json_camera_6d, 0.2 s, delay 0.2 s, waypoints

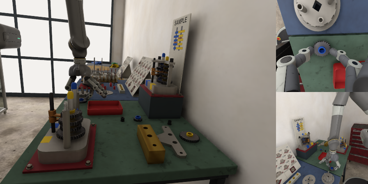R -307 23 889, -5 97 25, 99 1 13, 44, tips 0 -35 176, 30 124 157, 0 32 178, -30 125 157. Base. Camera 300, 8 -97 -25
{"arm": {"position": [-0.307, 0.023, 0.889], "rotation": [-0.124, -0.253, 0.959, 0.991, 0.014, 0.131], "gripper": 0.044, "thumb": [0.000, -0.035, 0.176], "index": [0.030, 0.124, 0.157], "middle": [0.000, 0.032, 0.178], "ring": [-0.030, 0.125, 0.157]}, "base": [0.000, 0.000, 0.000]}

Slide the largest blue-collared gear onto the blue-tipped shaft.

{"arm": {"position": [-0.307, 0.026, 0.890], "rotation": [-0.127, -0.255, 0.959, 0.991, 0.011, 0.134], "gripper": 0.025, "thumb": [0.000, -0.028, 0.176], "index": [0.030, 0.125, 0.157], "middle": [0.000, 0.032, 0.178], "ring": [-0.030, 0.125, 0.157]}, "base": [0.000, 0.000, -0.001]}
